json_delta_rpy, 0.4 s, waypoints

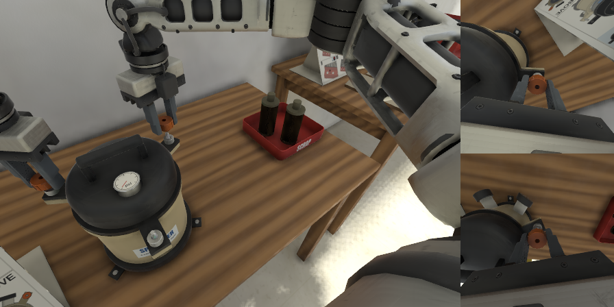R 511 -101 219, 0 0 -100, 44 -90 -1, 34. L 481 126 199, 0 0 -100, 55 84 0, 35. Base. Camera 111 -39 507, 62 -34 -70, -48 -88 0

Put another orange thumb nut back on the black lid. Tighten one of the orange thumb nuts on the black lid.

{"right": {"position": {"x": 0.0, "y": -0.1, "z": 0.0}, "grip": 0.00}, "left": {"position": {"x": -0.4, "y": -1.1, "z": -0.7}, "rotation": {"roll": 0.0, "pitch": 0.0, "yaw": 0.5}, "grip": 0.43}, "base": {"forward": 0.1, "left": 0.0, "turn_left": 0.0}}
